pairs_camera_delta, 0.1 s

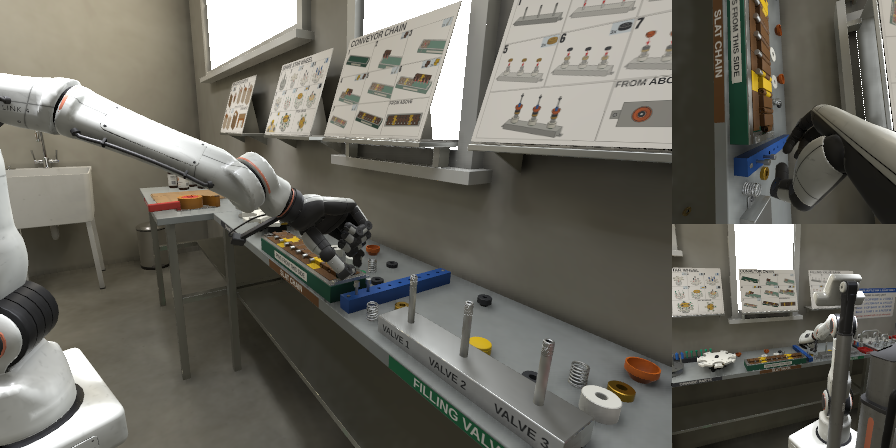R 48 95 749, 65 76 2, 34 -32 88, 8, tips 24 45 155, 25 88 157, 9 62 105, -14 57 94, -30 56 84. Base. Camera 364, 1 -97 -25

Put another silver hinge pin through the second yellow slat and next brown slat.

position x=+5 y=+9 z=+1 rotation rx=-0.3 ry=-2.4 rz=-2.6 grip=-1 thumb thumb_x=+0 thumb_y=+0 thumb_z=+0 index index_x=+0 index_y=+0 index_z=+0 middle middle_x=+0 middle_y=+0 middle_z=+0 ring ring_x=+0 ring_y=+0 ring_z=+0 little little_x=+0 little_y=+0 little_z=+0 | base forward=+0 left=+0 turn_left=+0.0
